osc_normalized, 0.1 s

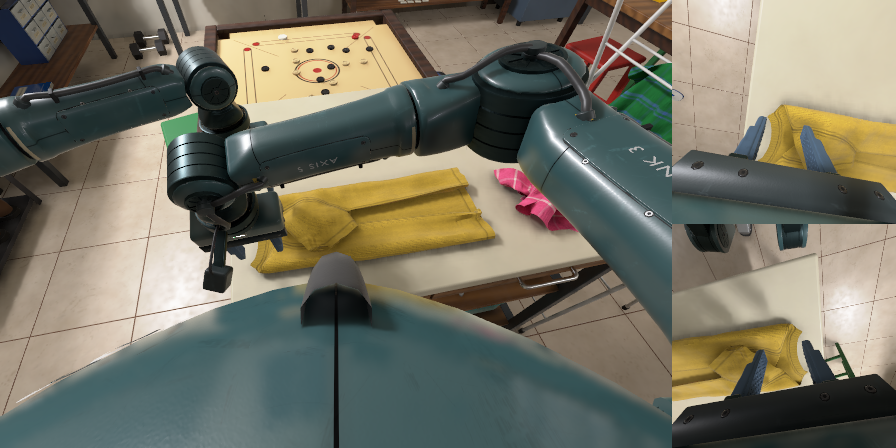R 351 121 850, 18 -3 -98, -20 98 -7, 50. L 478 151 848, 1 -6 -100, 21 -98 6, 48. Base. Head 0 55. Camera 101 0 1272, 57 0 -82, 0 -100 0

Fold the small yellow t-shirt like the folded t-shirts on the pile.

[-0.003, 0.009, -0.041, -0.003, 0.003, 0.006, 0.10, -0.005, -0.004, -0.033, 0.000, 0.000, 0.000, 0.12, 0.000, 0.000, 0.000, 0.000, 0.000]
